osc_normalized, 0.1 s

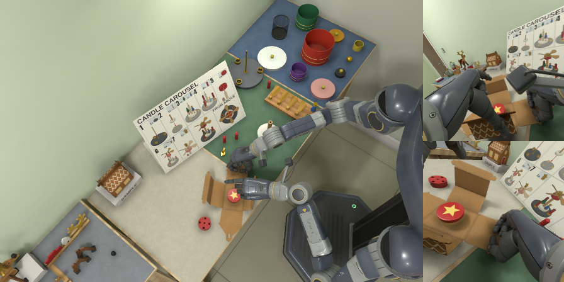R 524 -98 -4, 1 35 -94, 100 0 1, 0, tips 18 36 105, 18 58 107, 7 44 73, -10 40 64, -22 39 59. L 503 -12 113, 50 -23 -84, -86 -21 -46, 87, tips 14 27 116, 15 -106 124, 6 -44 74, -10 -40 66, -21 -39 59. Base. Camera 469 409 1363, 13 -41 -90, -98 -18 -5

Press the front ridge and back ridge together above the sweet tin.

[0.000, 0.000, 0.000, 0.000, 0.000, 0.000, 0.94, 0.000, 0.000, 0.000, 0.000, 0.000, 0.000, 0.000, 0.000, 0.000, 0.000, 0.000, 0.000, 0.000, 0.000, 0.000, 0.083, 0.003, -0.006, -0.018, 0.074, -0.007, -0.81, 0.000, 0.000, 0.000, 0.000, 0.000, 0.000, 0.000, 0.000, 0.000, 0.000, 0.000, 0.000, 0.000, 0.000, 0.000, 0.000, 0.000, 0.000]
